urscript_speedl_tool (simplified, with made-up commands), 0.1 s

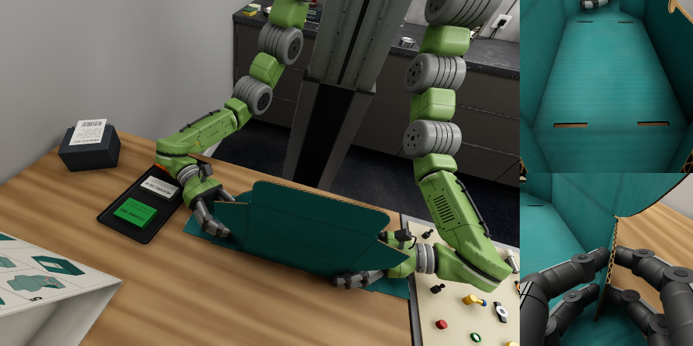R -26 504 289, 65 23 -72, -70 -20 -69, 0, tips 18 -3 144, 18 11 147, -18 1 144, -18 -12 148. L 233 520 262, -88 38 29, 31 -1 95, 126, tips 18 88 136, 18 -85 140, -18 -76 143, -18 85 139. Base. Camera 1427, 6 73 68, 100 -9 0

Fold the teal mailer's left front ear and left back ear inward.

right: speedl(in_tool([0.000, 0.000, 0.000, 0.00, 0.00, 0.00]), a=5)
right: rq_move(255)
right: set_thumb([0.000, 0.000, 0.000])
right: set_index([0.000, -0.010, 0.000])
right: set_middle([0.000, 0.000, 0.000])
right: set_ring([0.000, 0.000, 0.000])
left: speedl(in_tool([-0.003, 0.014, -0.002, 0.00, 0.00, 0.00]), a=5)
left: rq_move(0)
left: set_thumb([0.000, 0.000, 0.000])
left: set_index([0.000, -0.016, -0.018])
left: set_middle([0.000, -0.027, -0.013])
left: set_ring([0.000, 0.032, -0.011])
set_base([0.000, 0.000, 0.00])
